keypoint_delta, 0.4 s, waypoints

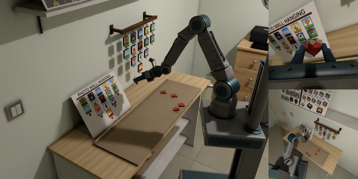R 9 811 1517, -83 51 24, 47 39 79, 45. Base. Camera 1061, -1 50 86, 100 1 0

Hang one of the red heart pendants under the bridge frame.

R479490576501451573501405565 B500500500
